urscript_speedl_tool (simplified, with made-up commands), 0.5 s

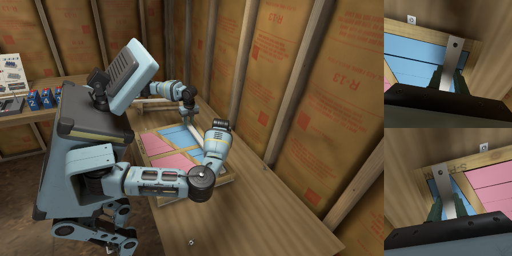R 147 755 762, 0 100 0, -91 0 -40, 27. L 7 756 1074, 0 100 0, 91 0 41, 27. Base. Camera 843, 2 59 81, 100 -4 0

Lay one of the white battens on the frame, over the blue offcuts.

right: speedl(in_tool([0.000, 0.000, 0.020, 0.00, 0.00, 0.00]), a=5)
right: rq_move(214)
left: speedl(in_tool([0.000, 0.000, 0.021, 0.00, 0.00, 0.00]), a=5)
left: rq_move(212)
set_base([0.000, 0.000, 0.000])
